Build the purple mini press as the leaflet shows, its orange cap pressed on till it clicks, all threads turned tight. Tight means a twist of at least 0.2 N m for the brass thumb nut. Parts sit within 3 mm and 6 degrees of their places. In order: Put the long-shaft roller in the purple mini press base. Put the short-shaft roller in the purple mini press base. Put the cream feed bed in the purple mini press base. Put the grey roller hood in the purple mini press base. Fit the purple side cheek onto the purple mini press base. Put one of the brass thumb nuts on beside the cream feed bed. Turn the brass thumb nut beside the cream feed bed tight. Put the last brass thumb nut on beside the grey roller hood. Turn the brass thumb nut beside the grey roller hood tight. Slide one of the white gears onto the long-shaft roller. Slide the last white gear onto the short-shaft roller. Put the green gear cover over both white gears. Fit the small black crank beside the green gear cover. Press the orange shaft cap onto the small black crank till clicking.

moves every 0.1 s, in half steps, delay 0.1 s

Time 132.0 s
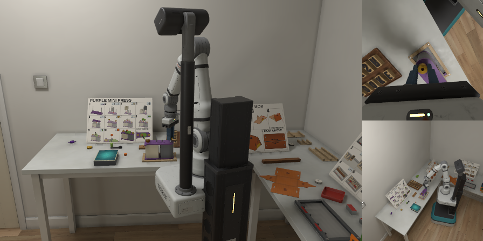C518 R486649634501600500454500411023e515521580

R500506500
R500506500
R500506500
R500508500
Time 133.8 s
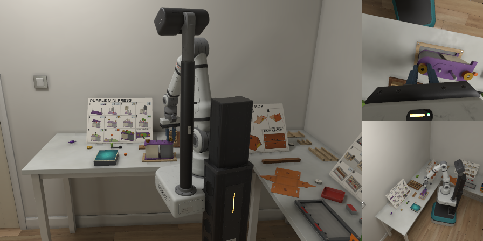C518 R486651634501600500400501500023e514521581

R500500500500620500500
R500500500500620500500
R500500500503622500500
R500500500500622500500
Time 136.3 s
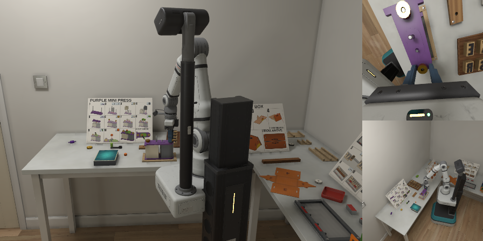C518 R486651634502600499492501600033e514521582

R500500500500376500500
R500500500500376500500
R500500500499376499500
R501500499499376499500
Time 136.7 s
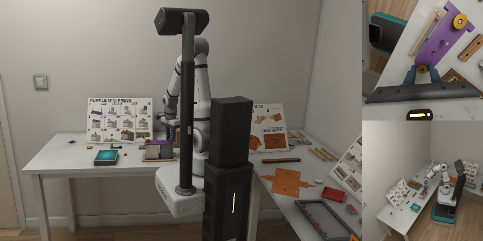C518 R486651634501600500418501557033e514521581

R500500500499376501500
R500500500499376501500
R500500500500376500500
R500500500500376500500
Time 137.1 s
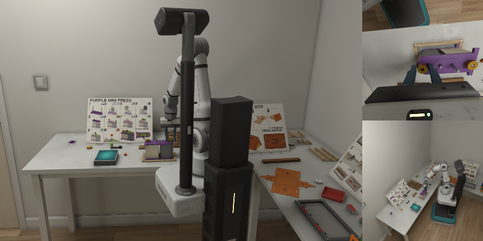C518 R486651634501600500404501472033e514521581

R500500500500376500500
R500500500500376500500
R499500499500376500500
R500498500500376500500
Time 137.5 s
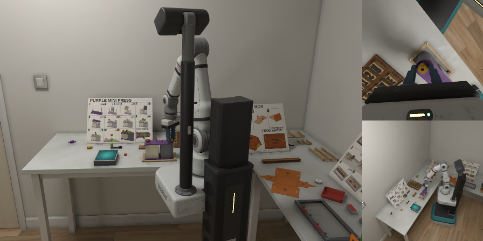C518 R486651634500600500462500408033e514521581

R501498499500374500500
R500500500500374500500
R500500500500376500500
R500500500500376500500
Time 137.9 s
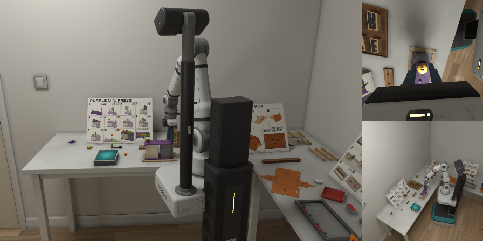C518 R486651634500600499549499413033e514521582

R500500500500376500500
R500500500500376500500
R500500500500376500500
R500500500500384500467
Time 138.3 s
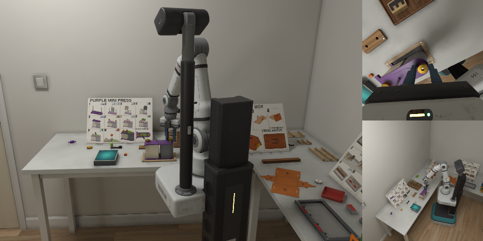C518 R486651634501600499600499494033e514521582

R500500500500426500500
R500500500500472500500
hold
hold
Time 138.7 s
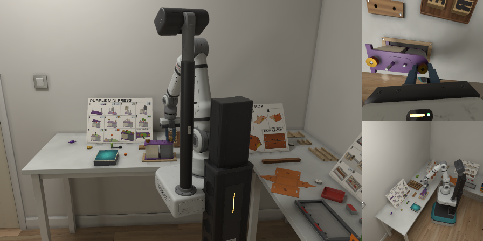C518 R486651634501600499596499527025e514521582

hold
R500498500500508500500
R500498500500550500500
R500498500501594501500
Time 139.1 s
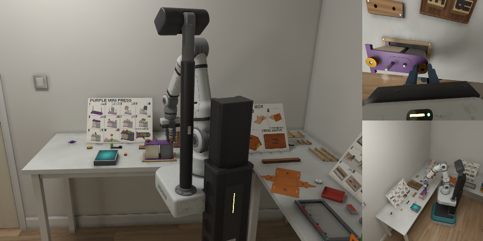C518 R486651634501600499598499522025e514521582

R500498500501620501500
R500498500500624500500
R500498500500624500500
R500498500500624500500
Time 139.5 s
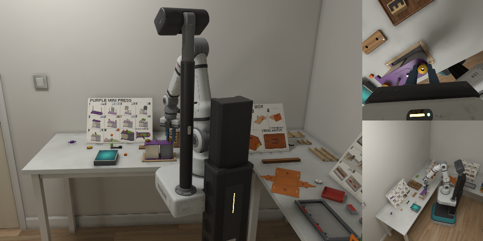C518 R486651634501600499581499442025e514521582

R500498500500624500500
R500498500500624500500
R500498500501624499500
R500498500501626499500
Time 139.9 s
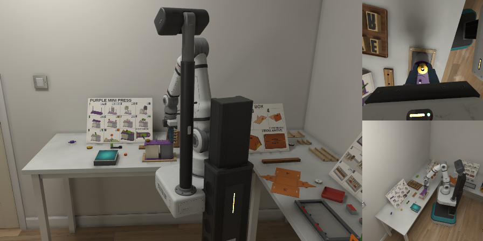C518 R486651634500600499506499400025e514521582

R500498500500626500500
R500498500500624500500
R500498500500624500500
R500498500500624500500
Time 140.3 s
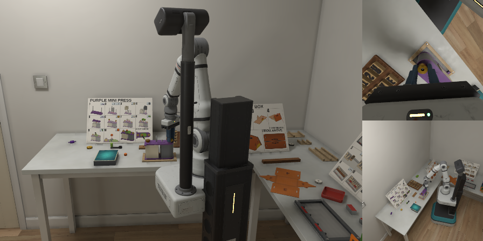C518 R486651634501600499426500433025e514521582

R500498500501624499500
R500498500501624499500
R500498500501626499500
R500500500501626499500
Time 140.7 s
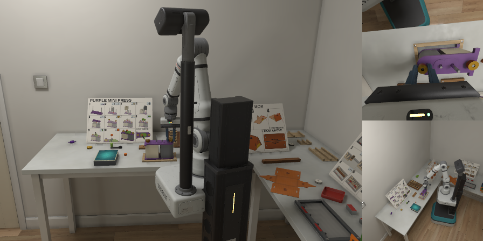C518 R486651634501600499401501516025e514521582

R500500500501624499500
R500500500500624500500
R500500500500624500500
R500500500500624500500
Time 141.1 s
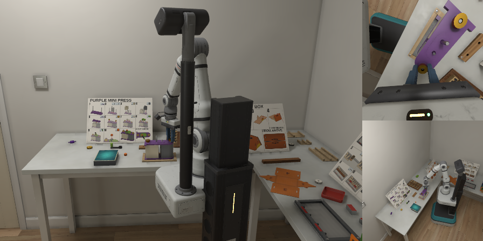C518 R486651634501600499451501587025e514521582

R500500500500624500500
R500500500501624499500
R500500500501624499500
R500500500500618500500
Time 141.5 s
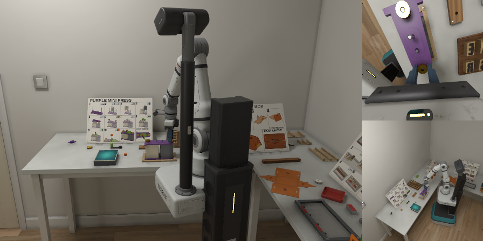C518 R486651634501600499537500593025e514521582

R500500500500576500500
R500498500500530500500
hold
hold
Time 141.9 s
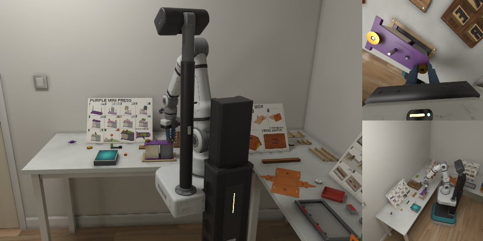C518 R486651634501600499574500568025e514521582

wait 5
R500496500500500500510
R500496500500500500508
hold
hold
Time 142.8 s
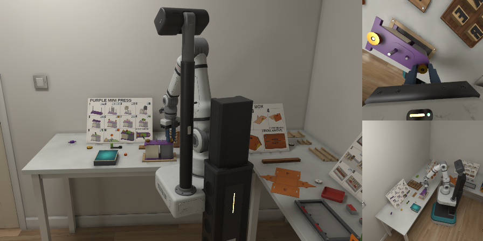C518 R486651634501600499574500568033e514521582

R500500500500472500500
R500502500500426500500
R499500499500390500500
R500500500500378500500
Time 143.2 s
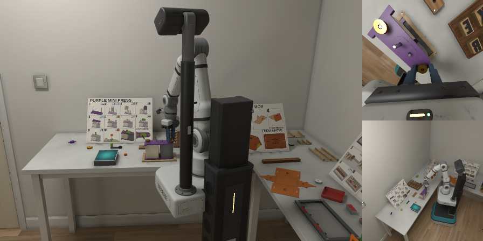C518 R486651634501600499537500593033e514521582

R500500500500376500500
R501500499500376500500
R500500500500374500500
R500500500499374501500
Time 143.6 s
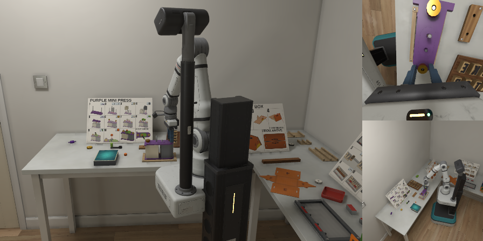C518 R486651634501600500441501581033e514521581

R500500500497376500500
R500500500500376500500
R500498500500376500500
R500498500500376500500
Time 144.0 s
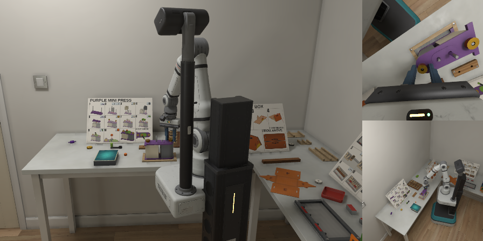C518 R486651634501600500401501516033e514521581

R500500500500376500500
R500500500500376500500
R501500499500374500500
R500500500500374500500
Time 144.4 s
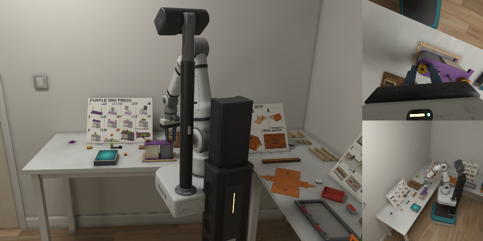C518 R486651634501600500426500433033e514521581

R500500500499376499500
R500500500499376499500
R500500500500376500500
R500500500499376501500
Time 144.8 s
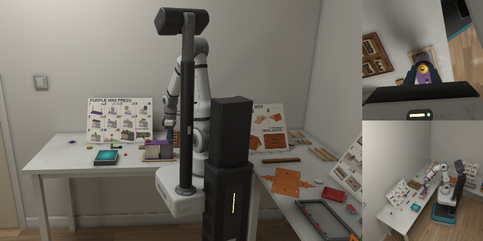C518 R486651634501600499506499400033e514521582

R500498500500376500500
R500500500500376500500
R500500500500376500500
R500500500499374501500
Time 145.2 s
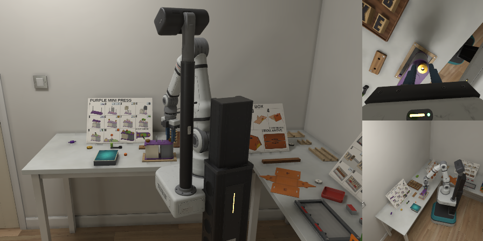C518 R486651634501600499581498442033e514521582

R500498500499374501500
R500498500500376500500
R500500500500402500467
R500500500500450500500
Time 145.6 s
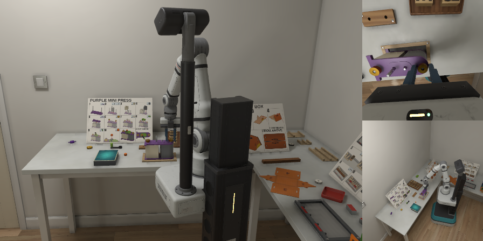C518 R486651634501600499598499522030e514521582

hold
hold
R500500500500528500500
R500500500501574501500
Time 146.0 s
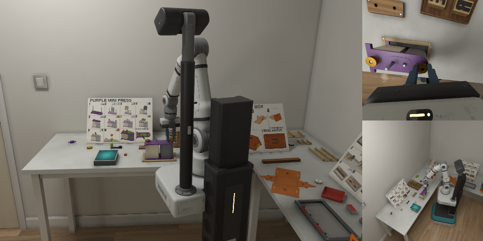C518 R486651634502600499598499521024e514521582

R500500500501610501500
R500500500500622500500
R500500500500624500500
R500500500500624500500
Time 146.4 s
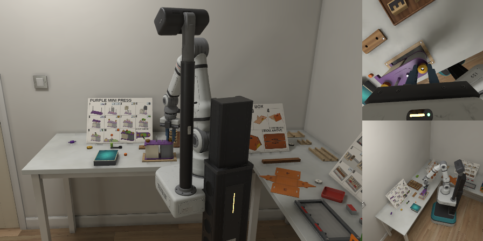C518 R486651634501600499582499442024e514521582

R500500500500624500500
R500500500501626499500
R500500500501626499500
R500500500500624500500
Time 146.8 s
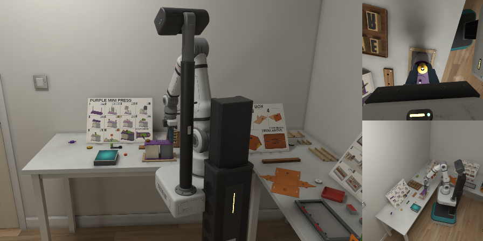C518 R486651634501600499506499400024e514521582

R500500500500624500500
R500500500501624499500
R500500500501624499500
R500500500501624499500
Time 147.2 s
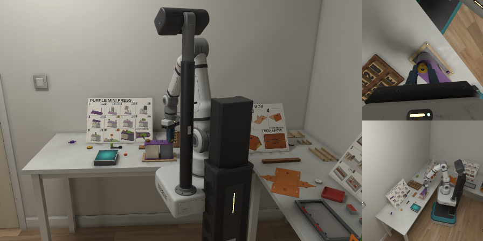C518 R486651634501600499426500433024e514521582

R500500500500624500500
R500500500500624500500
R499500499501626499500
R499500499501626499500
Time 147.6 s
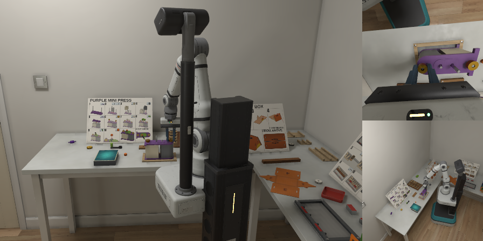C518 R486651634501600500401501516024e514521582

R499500499500624500500
R499500499500624500500
R499500499500624500500
R499500499500624500500
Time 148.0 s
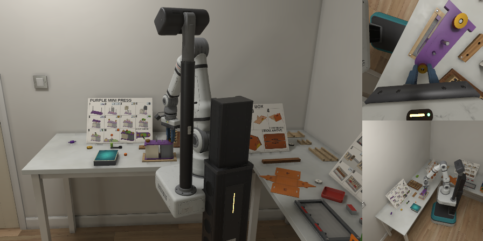C518 R486651634501600500450501587024e514521582

R499500499500624500500
R499500499500626500500
R499500499500626500500
R499500499500624500500
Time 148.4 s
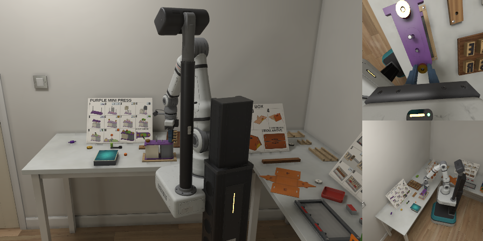C518 R486651634501600499537501593024e514521582

R500500500501598499500
R500500500501550499500
R500500500500514500500
hold
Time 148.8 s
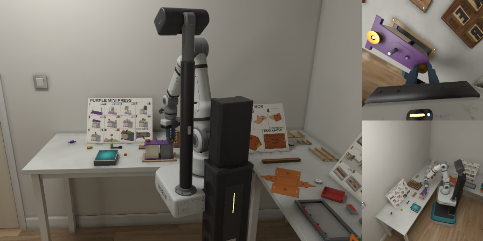C518 R486651634501600499573500568024e514521582

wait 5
R500502500
hold
hold
R500500500
hold
hold
hold
R500500500500500500510
R500500500500500500509
hold
hold
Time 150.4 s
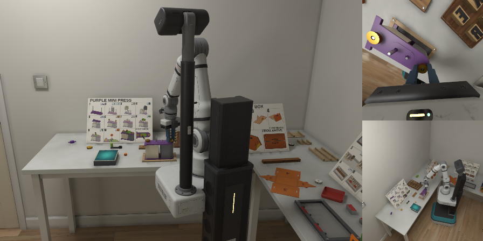C518 R486651634501600499573500568032e514521582

R500500500500482500500
R500500500500436500500
R500500500500396500500
R500500500500378500500
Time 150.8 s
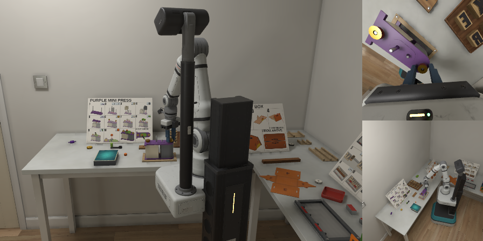C518 R486651634501600499550500587033e514521582

R500500500500376500500
R500500500500376500500
R500500500499376501500
R500500500499376501500
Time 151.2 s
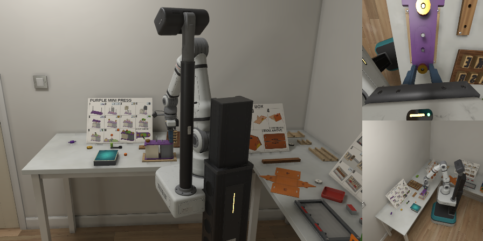C518 R486651634501600500464501593033e514521582

R500500500500376500500
R500500500500376500500
R499500499500374500500
R500500500500376500500
